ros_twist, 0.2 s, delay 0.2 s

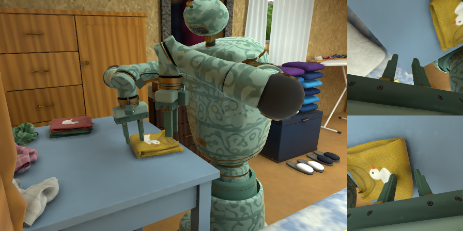R 464 21 865, -10 0 -100, 99 -12 -10, 38. L 425 212 951, 0 0 -100, -76 -65 0, 31. Base. Camera 754 806 1204, -47 -83 -30, -87 50 -1

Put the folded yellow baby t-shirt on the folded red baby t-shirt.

right_twist: {linear: {x: -0.004, y: -0.002, z: -0.015}, angular: {x: 0.00, y: 0.00, z: 0.00}}
right_gripper: {position: 0.038}
left_twist: {linear: {x: 0.000, y: 0.000, z: 0.000}, angular: {x: 0.00, y: 0.00, z: 0.00}}
left_gripper: {position: 0.031}
cmd_vel: {linear: {x: 0.000, y: 0.000}, angular: {z: 0.00}}
